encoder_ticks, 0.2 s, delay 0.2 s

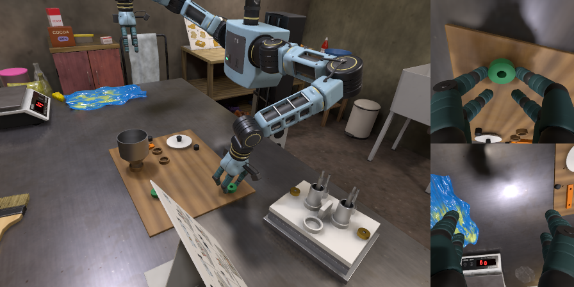R joints 124 30 -107 74 -62 99 132, 525 -169 334, 0 0 -100, 0 100 0, 112, tips 19 -66 131, 19 66 131, -19 66 131, -19 -66 131. L joints 78 108 -103 113 -81 59 23, 313 456 31, 10 -23 -97, 91 41 0, 33, tips 18 24 131, 19 -25 131, -19 -21 131, -19 22 131. Torso joints 677. Base. Camera 587 1038 578, -31 -79 -53, -94 34 4
3456,2389,826,2889,1338,3170,3545,112,19,-66,131,19,66,131,-19,66,131,-19,-66,131,2933,3281,879,3335,1121,2724,2308,33,18,24,131,19,-25,131,-19,-21,131,-19,22,131,677,0,0,2048

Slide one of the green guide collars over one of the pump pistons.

3456,2389,826,2889,1338,3170,3545,112,19,-66,131,19,66,131,-19,66,131,-19,-66,131,2933,3281,879,3335,1121,2724,2308,34,18,25,131,19,-25,131,-19,-14,131,-19,14,131,677,0,0,2048
